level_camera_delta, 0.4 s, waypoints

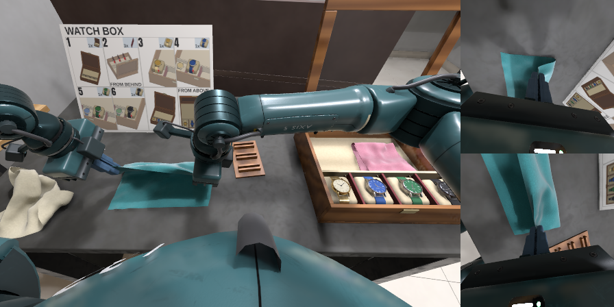R -61 369 264, -20 95 24, 3 -24 97, 2. L -274 365 273, 20 95 24, 2 -24 97, 2. Base. Head 6 49. Camera 433, 0 75 66, 100 0 0

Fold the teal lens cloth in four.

R496513486507501500499 L497514486507500499498 B500500500 E500500
